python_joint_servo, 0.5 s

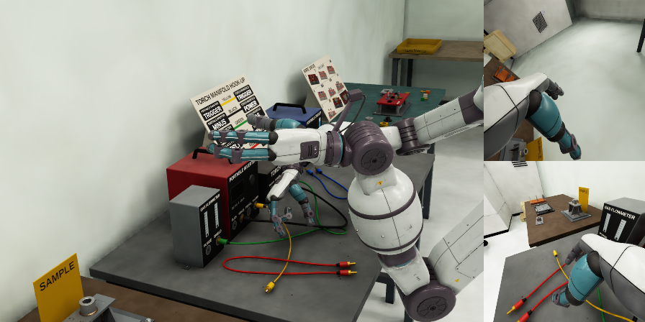R joints 56 43 -49 99 86 -63 13, 637 -73 111, -41 41 -81, 79 61 -9, 48, tips 21 11 153, 21 104 154, 9 55 92. L joints 45 -3 20 133 -2 -66 80, 693 376 548, 95 -31 10, -31 -95 -2, 119, tips 21 14 152, 30 -130 154, 6 -130 154. Torso joints 537. Base. Camera 467 1378 881, 20 -91 -36, -98 -20 -4
right.servo_j([0.981, 0.744, -0.847, 1.730, 1.507, -1.102, 0.221])
right.gripper.move(0.048)
right.move_thumb(0.021, 0.011, 0.153)
right.move_index(0.021, 0.104, 0.154)
right.move_middle(0.009, 0.055, 0.092)
left.servo_j([0.789, -0.059, 0.357, 2.315, -0.033, -1.147, 1.393])
left.gripper.move(0.119)
left.move_thumb(0.021, 0.014, 0.152)
left.move_index(0.030, -0.130, 0.154)
left.move_middle(0.006, -0.130, 0.154)
torso.move(0.537)
base.move(0.000, 0.000, 0.000)

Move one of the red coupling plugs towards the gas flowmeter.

right.servo_j([1.025, 0.666, -0.885, 1.613, 1.681, -1.282, -0.149])
right.move_index(0.021, 0.105, 0.154)
left.servo_j([0.786, -0.059, 0.358, 2.314, -0.031, -1.145, 1.392])
left.move_thumb(0.021, 0.013, 0.152)
